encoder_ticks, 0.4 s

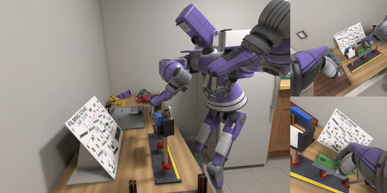R joints 112 -17 -95 58 54 -95 103, 553 153 987, 1 -2 -100, 88 -48 1, 16, tips 15 30 125, 24 61 126, 6 60 125, -10 42 58. L joints 116 62 -59 49 104 -95 -33, 532 452 1160, -13 -22 -97, -86 51 0, 13, tips 15 -33 124, 24 -60 126, 6 -61 125, -10 -40 66. Torso joints 450. Base. Camera 914 755 1283, -42 -87 -25, -89 45 -6
3324,1858,967,2706,2668,967,3222,16,15,30,125,24,61,126,6,60,125,-10,42,58,3364,2748,1375,2601,3230,965,1670,13,15,-33,124,24,-60,126,6,-61,125,-10,-40,66,450,0,0,2048

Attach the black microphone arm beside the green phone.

3332,1859,974,2709,2671,960,3218,18,15,30,125,23,63,126,6,63,125,-10,40,65,3364,2749,1375,2602,3230,965,1670,12,15,-33,124,24,-61,126,6,-61,125,-10,-40,66,450,0,0,2048
